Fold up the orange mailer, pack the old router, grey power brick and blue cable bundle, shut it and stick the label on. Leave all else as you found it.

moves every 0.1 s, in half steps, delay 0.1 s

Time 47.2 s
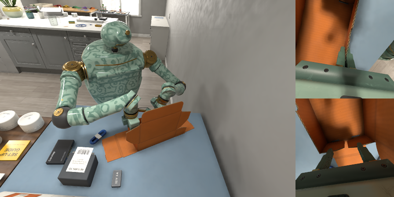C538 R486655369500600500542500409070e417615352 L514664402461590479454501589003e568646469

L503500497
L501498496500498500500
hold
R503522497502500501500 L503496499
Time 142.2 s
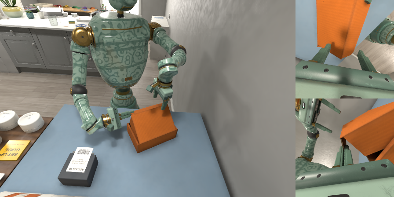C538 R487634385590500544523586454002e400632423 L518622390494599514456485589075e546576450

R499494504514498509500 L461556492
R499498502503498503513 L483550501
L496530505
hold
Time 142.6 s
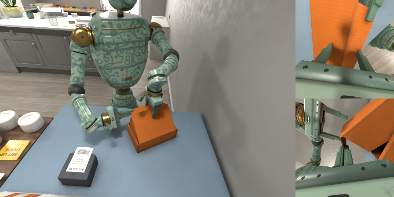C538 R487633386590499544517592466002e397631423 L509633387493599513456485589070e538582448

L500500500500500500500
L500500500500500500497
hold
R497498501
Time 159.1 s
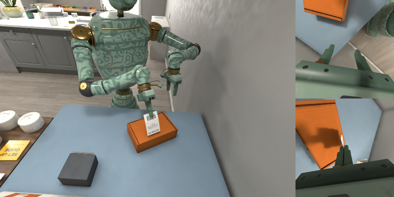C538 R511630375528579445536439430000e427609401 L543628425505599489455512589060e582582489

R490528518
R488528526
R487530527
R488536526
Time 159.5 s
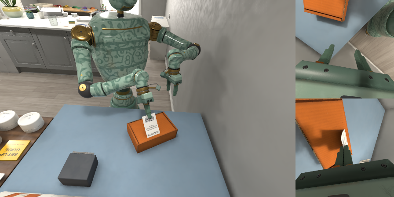C538 R509637378528579445536438430000e424612403 L543628425505599489455512589060e582582489

R489536522
R490540518
R491542514
R495536511
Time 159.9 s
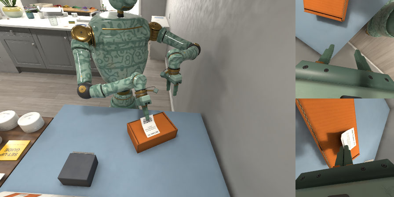C538 R507645383528579445536438430000e421616405 L543628425505599489455512589060e582582489

R496526507500500500513
hold
R499498502
hold
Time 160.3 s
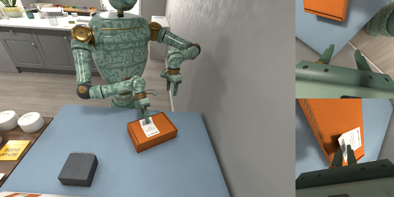C538 R506650384528579445536438430013e419618407 L543628425505599489455512589060e582582489

R499496504
R493494517
R485490529
R484486533
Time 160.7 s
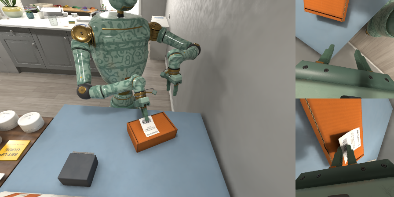C538 R505648386528579445536439430013e419618407 L543628425505599489455512589060e582582489

R486486525
R494478513
R499470502e506494494
R500476500
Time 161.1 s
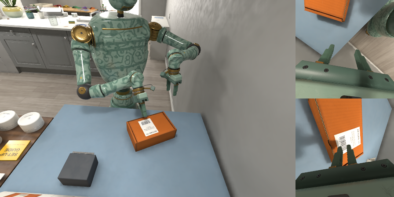C538 R503645390528579445536439430013e418620409 L543628425505599489455512589060e582583489

hold
hold
hold
R512510487515502507509
R525520472533502516522
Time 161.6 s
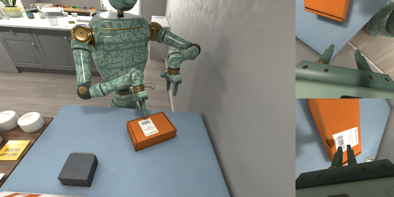C538 R503643390528579445536439430013e419619408 L543628425505599489455512589060e582583489

R538528459549504524500
R541530454557504526509
R540526458555504525500
R533520466548504521500
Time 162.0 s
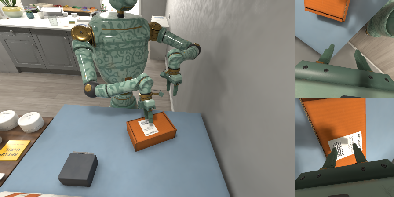C538 R510648382513595472541469414044e432613406 L543628425505599489455512589060e582583489

R521516479531502514500
R510516488517502507500
R504518495
R501518498500500500503
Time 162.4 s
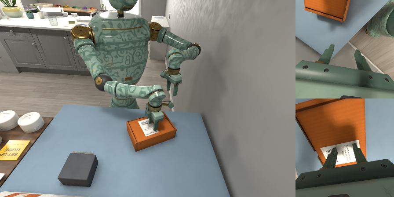C538 R515652377501600497541497409044e447602406 L543628425505599489455512589060e582582489

R500512500
hold
R497500501
R494492498
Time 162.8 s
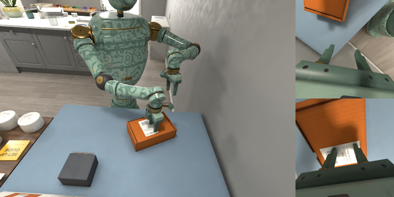C538 R515654377502600497541497409047e448602407 L543628425505599489455512589060e582583489

R472488489
R450486478
R450492478
R465498485
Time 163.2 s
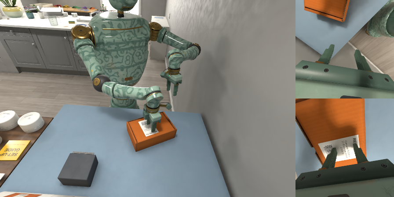C538 R510652375501600497541497409047e443604404 L543628425505599489455512589060e582583489

R483506495
R490510497
R494516498
R498518499
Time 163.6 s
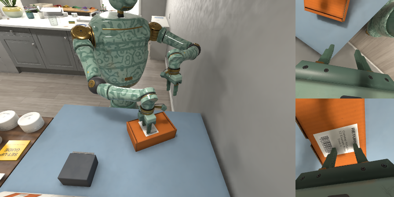C538 R505653372501600497541497409047e438605403 L543628425505599489455512589060e582583489

hold
hold
R499500502
R498492506
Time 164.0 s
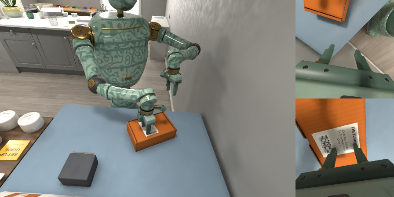C538 R505654372502600497541497409047e438606403 L543628425505599489455512589060e582583489

R491488522
R481488540
R482498536
R489508522500500500500
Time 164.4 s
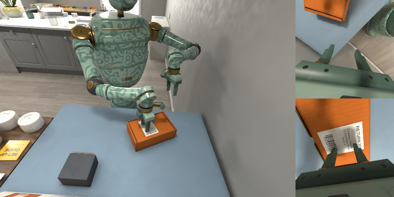C538 R503652376501600497541497409047e435608403 L543628425505599489455512589060e582583489

R497516510
R499518504
R499512502
hold
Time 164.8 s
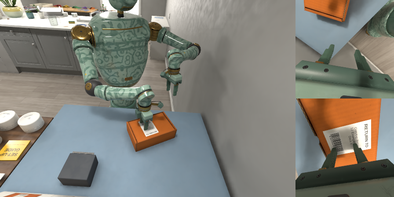C538 R502654379502600497541496409047e433610404 L543628425505599489455512589060e582582489

R500500500
R503492503
R526486512
R549486524
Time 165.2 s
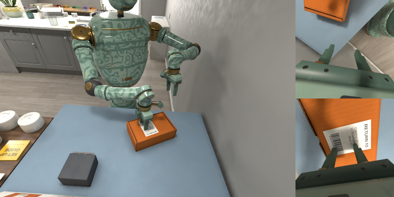C538 R502653379501600497541497409047e433610404 L543628425505599490455512589060e582583489

R549492524
R533498514
R517504507
R507510504
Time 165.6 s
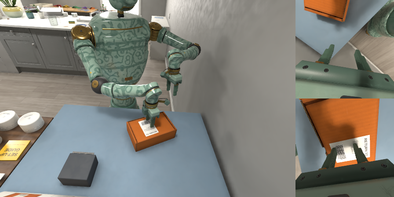C538 R511652383501600497541497409047e441607406 L543628425505599489455512589060e582583489

R503516503
R499516502
R499512502
R499510502
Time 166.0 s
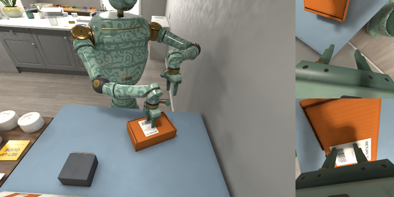C538 R512654384502600497541496409047e442607407 L543628425505599489455512589060e582582489

R500500500
R496486499
R478452491
R455422484
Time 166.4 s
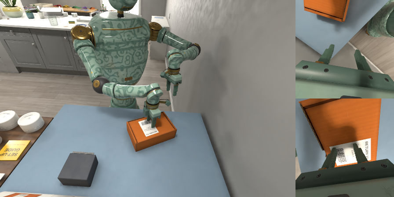C538 R512653383501600497541497409047e442607407 L543628425505599490455512589060e582583489

R432424477
R415438472
R405450469
R403456470e403464453
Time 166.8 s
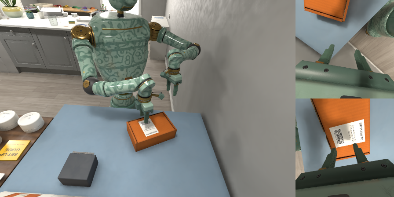C538 R499639379502600497541496409047e431604399 L543628425505599489455512589060e582583489

R415464478
R432472483
R461484490
hold
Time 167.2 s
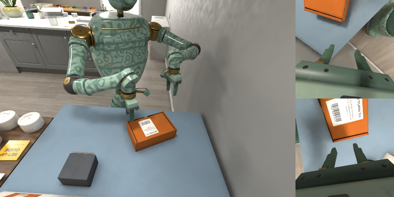C538 R482631374502600497541496409047e414598392 L543628425505599489455512589060e582583489

hold
hold
hold
hold
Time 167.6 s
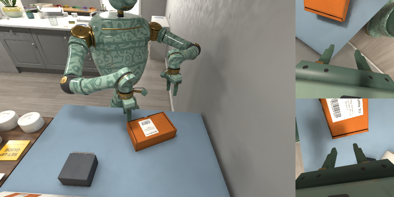C538 R480631373501600497541497409047e412598391 L543628425505599489455512589060e582583489

hold
hold
hold
hold
